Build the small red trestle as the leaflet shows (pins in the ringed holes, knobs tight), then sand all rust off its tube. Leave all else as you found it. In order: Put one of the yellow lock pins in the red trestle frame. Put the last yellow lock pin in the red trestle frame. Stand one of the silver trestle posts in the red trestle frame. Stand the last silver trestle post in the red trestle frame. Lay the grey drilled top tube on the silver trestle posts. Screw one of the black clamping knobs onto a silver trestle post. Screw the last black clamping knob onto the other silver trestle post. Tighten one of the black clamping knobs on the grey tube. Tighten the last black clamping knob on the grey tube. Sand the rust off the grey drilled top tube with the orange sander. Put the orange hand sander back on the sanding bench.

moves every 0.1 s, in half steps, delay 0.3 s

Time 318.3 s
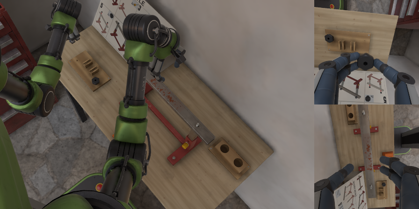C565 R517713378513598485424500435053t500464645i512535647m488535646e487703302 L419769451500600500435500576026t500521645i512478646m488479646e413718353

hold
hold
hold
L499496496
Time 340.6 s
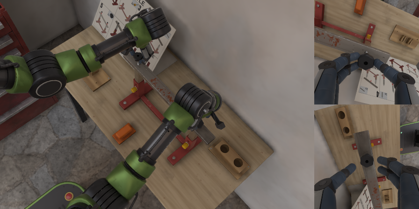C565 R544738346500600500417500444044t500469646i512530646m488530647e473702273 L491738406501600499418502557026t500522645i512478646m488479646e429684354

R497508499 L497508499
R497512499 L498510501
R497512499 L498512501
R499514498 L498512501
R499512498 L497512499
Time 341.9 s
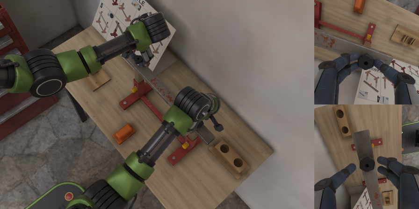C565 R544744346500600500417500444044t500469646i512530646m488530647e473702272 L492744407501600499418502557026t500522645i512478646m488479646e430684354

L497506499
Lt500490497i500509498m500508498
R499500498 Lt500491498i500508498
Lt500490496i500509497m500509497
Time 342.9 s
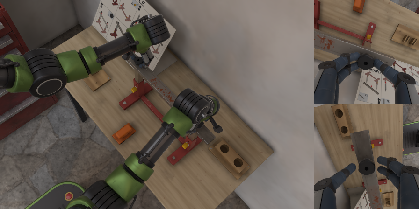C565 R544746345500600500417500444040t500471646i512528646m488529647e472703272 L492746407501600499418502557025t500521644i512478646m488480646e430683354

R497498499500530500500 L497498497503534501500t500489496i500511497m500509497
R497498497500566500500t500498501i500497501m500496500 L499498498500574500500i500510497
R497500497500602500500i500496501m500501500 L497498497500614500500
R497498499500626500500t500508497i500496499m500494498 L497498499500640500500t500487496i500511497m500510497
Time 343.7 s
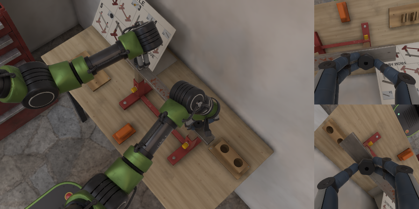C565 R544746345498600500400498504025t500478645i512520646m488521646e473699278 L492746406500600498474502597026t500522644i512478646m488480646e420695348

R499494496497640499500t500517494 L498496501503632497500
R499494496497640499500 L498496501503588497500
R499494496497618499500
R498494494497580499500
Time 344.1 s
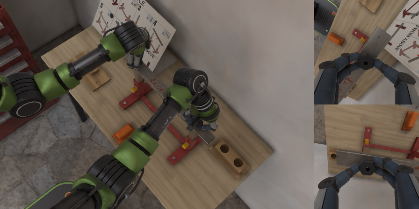C565 R544746345499600501429499570024t500479644i512520646m488521646e479690288 L492746406498600499552501585025t500522644i512479646m488480646e410702345

R498494494 Lt500485495i500513496m500511496
Lt500484495i500514496m500513496
Rt500514495i500489496m500487496 Lt500485495i500513496m500511496
Rt500511497i500491497m500489497 Lt500488497i500510497m500509498
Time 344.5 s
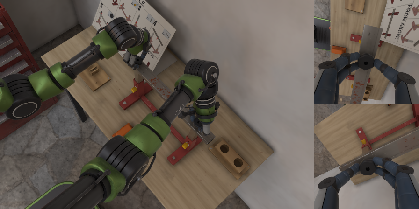C565 R544746345500600500472500596024t500479644i512520646m488521646e485680294 L492746406500600500568500574025t500522644i512478646m488480646e408703345

Lt500486496i500512497m500510497
R497494497500504500500t500506499i500496499m500495499 L497498499500504500500t500493498i500506498m500505498
R497496497500510500500t500501500i500499500m500499500 L497498499500510500500t500500499i500501500m500501500
R497496497500488500500t500499499i500501500m500501500 L497498499500488500500t500501500i500499500m500499500
R499498498500442500500t500498499i500503500m500503500 L497498499500442500500t500502500i500497500m500498500
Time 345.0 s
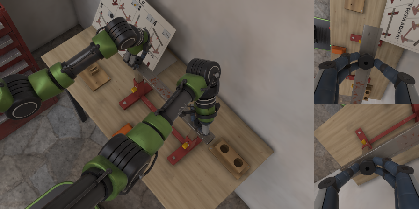C565 R544746345500600500474500597025t500479645i512520646m488521646e486679294 L492746406500600500568500574026t500522645i512478646m488480646e408703345

R499498498500396500500t500498499 L497500497500396500500t500502500m500498500
R497498497500366500500 L497498499500366500500
R499498496499352498500 L499498498502352499500
R498498494499348498500 L500496500504348501500
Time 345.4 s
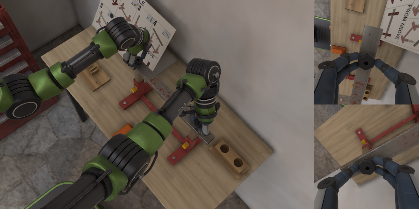C565 R544746345500600501463499593030t500476645i512523646m488523647e484683292 L492746406499600500558501581031t500525645i512476646m488477646e410702345

R499498496499346498500 L500496500504346501500
R499498496499348498500 L500496500503346501500
R499496496501348496500 L498496501503346501500
R499496498503348497500 L497496499501348502500
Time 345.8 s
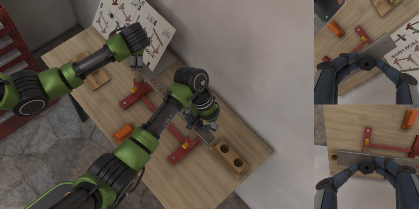C565 R544746346498600500409498541032t500475644i512524646m488525647e476696282 L492746406500600499486501599033t500526645i512475646m488477646e420695347

R499496498503372497500 L496494499501372504500
R502496499503414497500 L493492498501414504500
R500496500503456497500 Lt500499499
R499496498 L493496498
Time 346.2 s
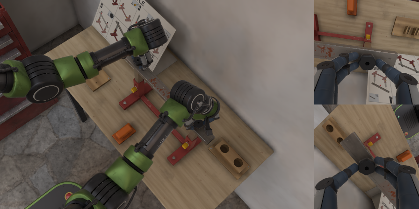C565 R544746345498600499407498462032t500475644i512524646m488525647e472702273 L492747406501600499418501558033t500526645i512475646m488477646e431682355

Rt500500501i500501500m500501500 Lt500500501m500498500
Rt500499501i500502500 Lt500501501
Rt500498501 Li500499500m500498500
R497500499500502500500t500504500i500496500m500495500 L497498497500502500500t500495500i500505500m500505500
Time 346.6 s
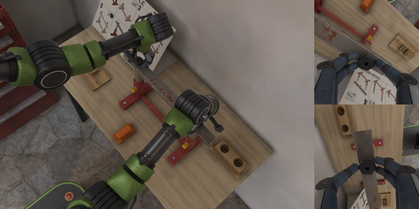C565 R544746346500600500421500438032t500475644i512524646m488525647e472703271 L492746406500600500406500533032t500525644i512475646m488477646e434677357

R497500499500506500500 L497498497500506500500i500505500m500505500
R497500499500508500500t500505500m500495500 L497498497500508500500t500495500m500505500
R497500499500510500500t500502499m500498499 L497498499500510500500t500497499i500502499m500502499
R497500497500532500500t500510497i500494498m500492497 L497498499500532500500t500490497i500507498m500507498
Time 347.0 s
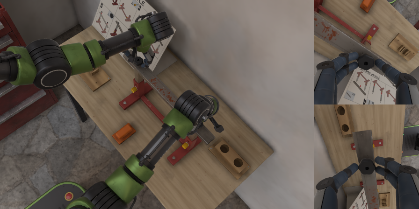C565 R544746345500600500421500439030t500476645i512524646m488523647e472703271 L492746406500600500406500533030t500524645i512477646m488477647e434677357

R497500497500570500500t500516493i500488496m500487495 L499498498499570498500t500483493i500512496m500512496
R497498497500606500500t500518493i500487495m500485495 L499498498499606498500i500512496
R499498498500630500500t500518493i500487495 L497498499502630499500t500484494i500513496m500513496
R499498498499640498500i500487496 L495496498502640499500
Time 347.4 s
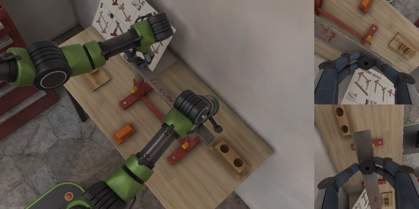C565 R544746345500600500416500446026t500478645i512521646m488522646e472703272 L492746406500600500409500542026t500522645i512478646m488479646e432680355

R499496498499644498500 L495496498503644501500
R499496498497644499500t500517494 L497496499502644499500
R499496498497646499500 L497496499504644499500
R499496498497646499500 L498496501504644499500
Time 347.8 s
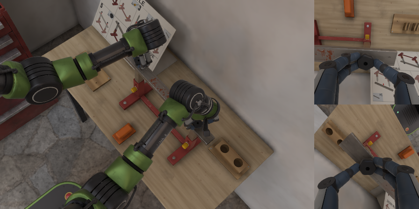C565 R544746345499600501400499509025t500479644i512521646m488521646e474698279 L492746406500600499454501589024t500521644i512479646m488479646e422693348

R499496496497646499500 L498496501503644497500
R498496494497622499500 L498496501503622497500
R498496494496582499500 L498496501503582497500
L500496500501542497500
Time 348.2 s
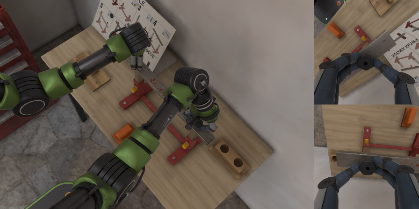C565 R544746346499600501435498576025t500479644i512521646m488521646e481687290 L492746406499600499529501596024t500521644i512479646m488479646e412701345

hold
hold
L497496499
hold
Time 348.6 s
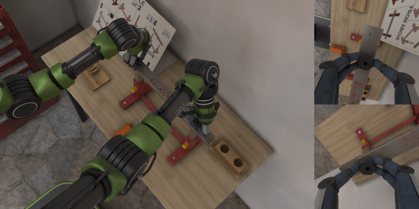C565 R544746345500600500473500596025t500479644i512521646m488521646e486679294 L492746406500600500567500574024t500521644i512479646m488479646e408703345

hold
hold
hold
R498496494
hold
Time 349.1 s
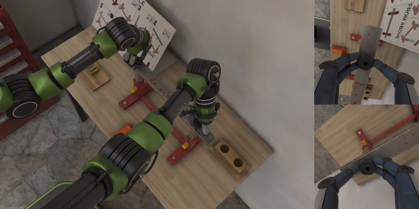C565 R544746345500600500474500597025t500479644i512521646m488521646e486679294 L492746406500600500568500574024t500521644i512479646m488479646e408703346

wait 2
R497496497500506500500t500513496i500490497m500489497 L497496497502506499500t500489496i500510497m500510497
R497496497500504500500t500504499i500496499m500496499 L497496497502504499500t500496499i500503499m500503499
R497496497500466500500t500499500i500501500m500501500 L497498497500468500500t500501500i500499500m500499500
R497498497502420499500t500498500i500502500m500502500 L497498497500420500500t500502500i500498500m500498500
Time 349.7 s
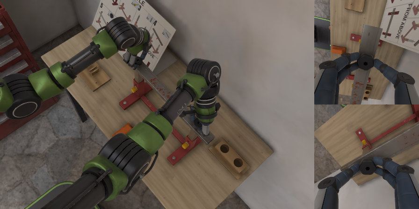C565 R544746345500600500474500597025t500479644i512521646m488521646e486679294 L492746406500600500568500574024t500521644i512479646m488479646e408703346

R497498497502378499500t500498500i500502500m500502500 L497498497500380500500t500503500i500497500m500497500
R499498496499358498500m500502500 L497498499500358500500
R499496496499350498500 L500496500502350499500
R499496496499348496500 L500496500503346501500
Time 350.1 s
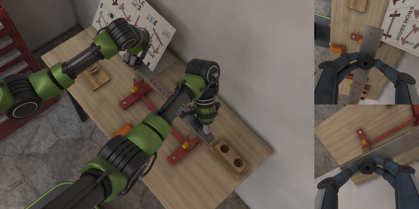C565 R544746345499600501455499589029t500476645i512523646m488523646e482685291 L492746406500600499552501586029t500524645i512477646m488477647e411702345

R499498496499348498500 L500496500503346501500
R499498496501348497500t500500499 L500496500503346503500t500499499
R499498496501348497500 L498496501503346503500
R499496498503354497500t500501499 L496494499503354503500
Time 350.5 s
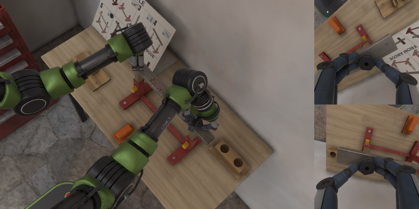C565 R544746345498600500405498531031t500475645i512524646m488524646e475697280 L492746406501600498476502597033t500526645i512475646m488476647e421694348

R499496498502392495500 L493494498503392503500
R502496499503436497500 L493494498501436502500
Rt500501500 L493496498501472502500t500499500
R499498498502490499500
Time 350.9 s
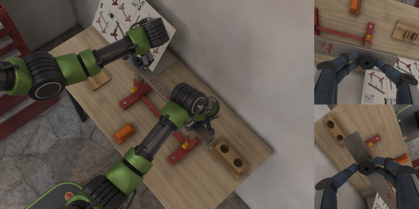C565 R544746345498600499411498454032t500475644i512524646m488525646e472703272 L492746406501600500414501550033t500525644i512475646m488476647e432680355

hold
hold
hold
hold
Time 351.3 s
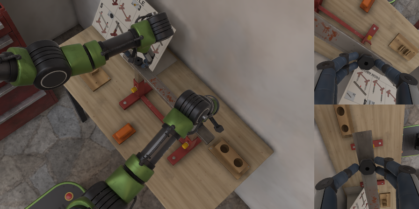C565 R544746345500600500421500438031t500476644i512524646m488525646e472703271 L492746406500600500406500533032t500525644i512475646m488476647e434677357

hold
Rt500500501
R496500499
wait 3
R497498499500504500500t500503500i500497500m500496500 L497498497500504500500t500498501i500504500m500504500
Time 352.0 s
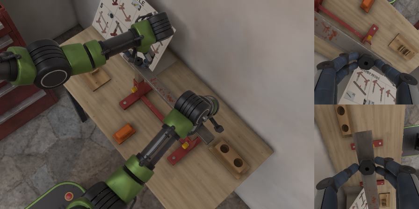C565 R544746345500600500421500438031t500475645i512524646m488525646e472703271 L492746406500600500406500533032t500525644i512475646m488476647e434677357

R499498498500506500500t500504500i500496500 L497498499500506500500m500505500
R499498498500510500500t500499500m500496500 L497498499500510500500t500497501i500504500m500505500
R499498498500516500500t500503499i500499499m500498499 L497496499500516500500t500498499i500502499m500502499
R497498499500550500500t500511497i500494498m500493498 L497498499499550498500t500490497i500507498m500507498
R497498499500588500500t500518494i500490497m500488496 L497498499499588498500t500484494i500512496m500512496
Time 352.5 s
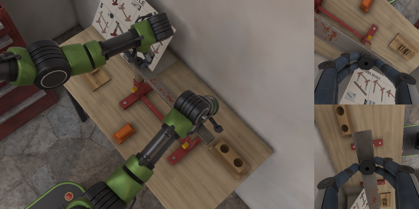C565 R544746345500600500420500440029t500476645i512522646m488523647e472703271 L492746406500600500406500535028t500524645i512478647m488479647e434677357

R497498499500620500500t500518493i500488496m500486495 L497498499499620498500t500482493i500514495m500513495
R497496499499636498500t500518493i500487496m500485495 L495496498502636499500t500482493i500515495m500514495
R499496498499642498500t500517494 L495496498503642501500
R499496498499646496500m500485495 L497496497503644501500
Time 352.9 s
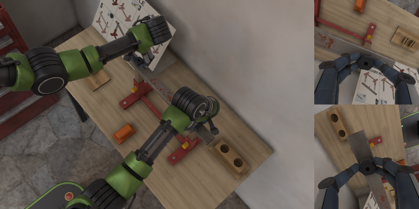C565 R544746345499600500404499472025t500479644i512520646m488522646e472702274 L492746406501600499425501566025t500522644i512479646m488480646e429685353

R499496498499646498500 L497496499502644499500
R499496498497646499500 L497496499502646499500
R499496498497646499500 L498496501501646497500
R499494496496640499500 L498496501503638497500
